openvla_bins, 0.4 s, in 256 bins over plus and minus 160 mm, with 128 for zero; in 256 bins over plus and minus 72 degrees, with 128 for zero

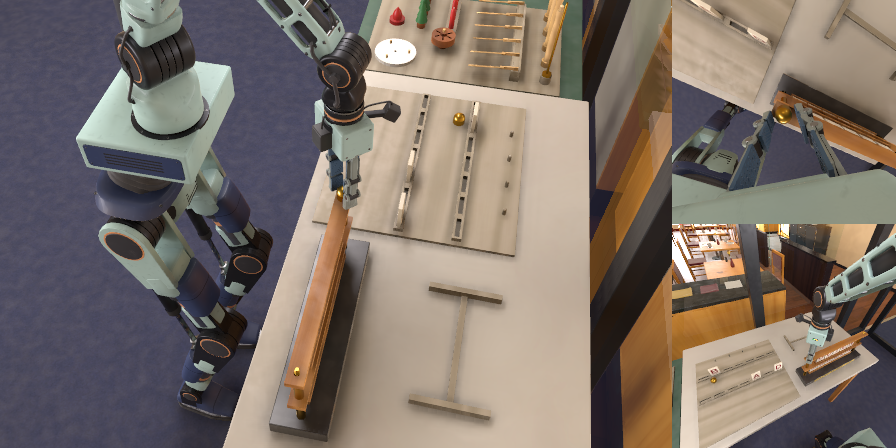R 13 -63 1264, 0 63 77, 48 68 -55, 39. Base. Camera 1145, 0 -63 -77

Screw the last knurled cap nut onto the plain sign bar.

128 124 123 128 128 128 93 128 128 128
